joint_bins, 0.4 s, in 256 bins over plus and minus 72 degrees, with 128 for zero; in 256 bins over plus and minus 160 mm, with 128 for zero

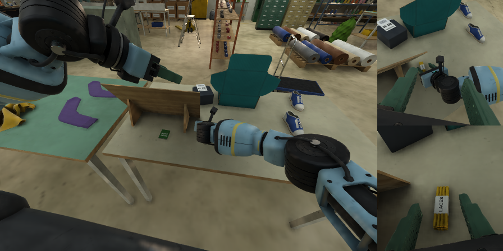R joints 101 -1 -111 58 -154 56 97, 709 9 38, 82 -3 -57, -3 -100 1, 51. L joints 110 51 -58 124 -105 69 35, 509 128 389, 63 -53 -57, -64 -77 1, 60. Torso joints 432. Base. Camera 180 15 544, 70 13 -71, 18 -98 0

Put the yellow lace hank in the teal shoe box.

123 122 128 112 128 119 124 119 128 128 128 128 128 128 128 139 128 128 128 128
